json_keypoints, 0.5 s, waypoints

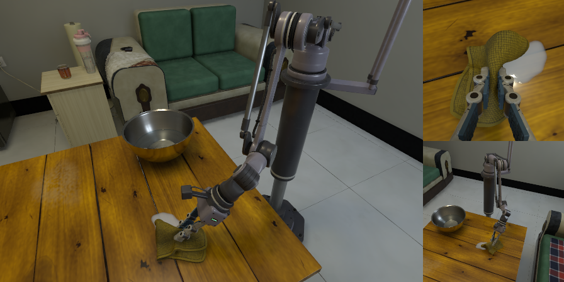R 574 -240 659, 33 -60 -73, -88 -47 -1, 9. Camera 888 -43 1227, -76 -27 -60, -33 94 -1
{"arm": {"points": [534.4, -168.8, 747.0, 586.4, -233.5, 659.1, 560.7, -247.2, 658.8]}}

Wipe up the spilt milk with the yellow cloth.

{"arm": {"points": [516.0, -207.2, 731.2, 565.2, -273.2, 643.0, 542.9, -284.9, 642.9]}}
